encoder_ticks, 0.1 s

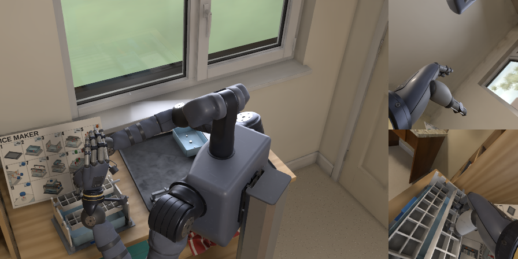R joints 69 16 -90 72 77 -41 -9, 584 52 139, 2 1 -100, 44 90 2, 16, tips 15 25 124, 15 67 125, 6 45 63, -10 43 56, -22 41 51. L joints 1 14 7 138 -26 30 51, 393 168 589, 73 -49 47, 56 4 -83, 96, tips 15 12 123, 21 -106 124, 4 -106 125, -13 -107 122, -28 -104 102. Torso joints 814. Base. Camera -402 930 1532, 39 -66 -64, -85 -53 3
2834,2231,1026,2873,2923,1582,1951,16,15,25,124,15,67,125,6,45,63,-10,43,56,-22,41,51,2062,2211,2124,3616,1755,2392,2625,96,15,12,123,21,-106,124,4,-106,125,-13,-107,122,-28,-104,102,814,0,0,2048

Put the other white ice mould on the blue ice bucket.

2828,2229,1025,2866,2922,1587,1946,1,17,45,118,18,48,119,7,45,63,-10,43,56,-21,41,51,2061,2211,2125,3616,1755,2392,2625,96,15,12,123,21,-106,124,4,-106,125,-13,-107,122,-28,-104,102,814,0,0,2048
